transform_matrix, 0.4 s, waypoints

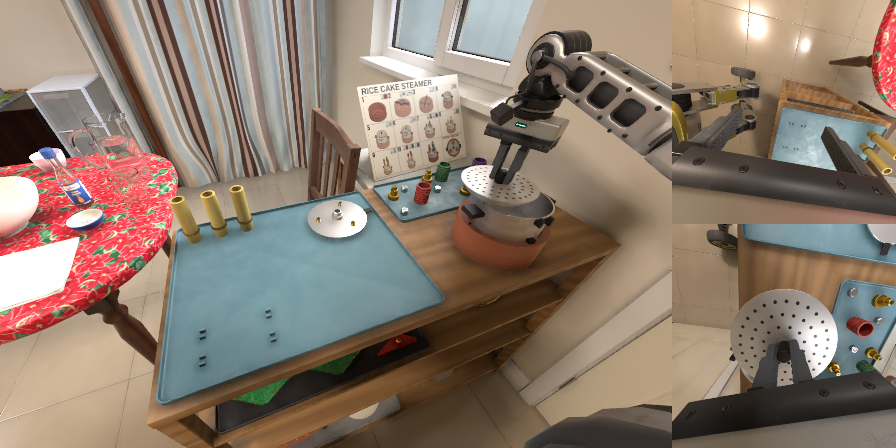R 441 -521 204, 0 1 -100, 94 34 0, 17. L 332 241 273, 0 0 -100, 100 -4 0, 110. Base. Head -22 40. Camera 119 -31 480, 71 -28 -65, -37 -93 0
right matrix: -0.339 0.941 -0.002 0.441 0.941 0.339 0.009 -0.521 0.010 0.001 -1.000 0.204; gripper: 0.017
left matrix: 0.044 0.999 -0.003 0.332 0.999 -0.044 0.001 0.241 0.001 -0.003 -1.000 0.273; gripper: 0.110
base: 0.000 0.000 0.000
head: -0.376 0.704

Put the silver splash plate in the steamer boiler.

right matrix: -0.339 0.941 -0.001 0.434 0.941 0.339 0.002 -0.585 0.002 0.000 -1.000 0.186; gripper: 0.000
